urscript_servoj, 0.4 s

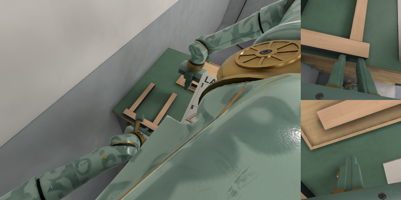R joints 62 98 -102 102 -101 53 77, 238 -535 52, 1 12 -99, -100 2 0, 0. L joints 57 -11 -112 82 43 -43 -133, 244 -251 19, 7 -66 -75, -99 -11 0, 20. Torso joints 427. Base. Head -52 54. Camera 84 -57 604, 36 -45 -81, -78 -62 0
servoj([1.0788, 1.7047, -1.7829, 1.7846, -1.7573, 0.9336, 1.3375]) # right
rq_move(255) # right
servoj([0.9983, -0.1942, -1.9562, 1.4346, 0.7476, -0.7557, -2.3202]) # left
rq_move(208) # left
set_torso([0.427])
set_base([0.000, 0.000, 0.0000])
set_head([-0.8992, 0.9503])

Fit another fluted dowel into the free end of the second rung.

servoj([1.0230, 1.8581, -1.8154, 1.9274, -2.0976, 0.9226, 1.9368]) # right
rq_move(199) # right
servoj([0.9990, -0.1931, -1.9552, 1.4371, 0.7468, -0.7574, -2.3190]) # left
set_base([0.000, 0.000, 0.0004])
